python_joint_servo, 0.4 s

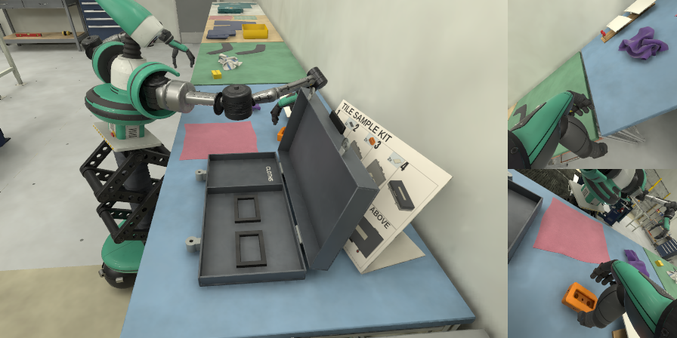R joints 104 64 -87 60 121 -113 -116, 486 -442 71, 1 0 -100, -49 87 0, 68, tips 15 5 124, 21 89 125, 4 88 125, -12 89 122, -27 91 108. L joints 89 95 -59 123 99 -66 2, 450 323 137, 0 0 -100, -89 46 0, 70, tips 15 -4 125, 21 -89 126, 4 -89 125, -12 -90 122, -28 -92 108. Torso joints 174. Base. Camera -321 -1208 627, 52 62 -58, 77 -64 0
right.servo_j([1.815, 1.117, -1.512, 1.040, 2.115, -1.975, -2.019])
right.gripper.move(0.068)
right.move_thumb(0.015, 0.005, 0.124)
right.move_index(0.021, 0.089, 0.125)
right.move_middle(0.004, 0.088, 0.125)
right.move_ring(-0.012, 0.089, 0.122)
right.move_little(-0.027, 0.091, 0.108)
left.servo_j([1.548, 1.666, -1.036, 2.147, 1.735, -1.157, 0.031])
left.gripper.move(0.070)
left.move_thumb(0.015, -0.004, 0.125)
left.move_index(0.021, -0.089, 0.126)
left.move_middle(0.004, -0.089, 0.125)
left.move_ring(-0.012, -0.090, 0.122)
left.move_little(-0.028, -0.092, 0.108)
torso.move(0.174)
base.move(0.000, 0.000, 0.000)

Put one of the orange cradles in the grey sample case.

right.servo_j([1.754, 1.123, -1.512, 1.046, 2.107, -1.923, -2.054])
right.move_thumb(0.015, 0.006, 0.124)
left.move_index(0.021, -0.089, 0.125)
left.move_little(-0.028, -0.092, 0.109)
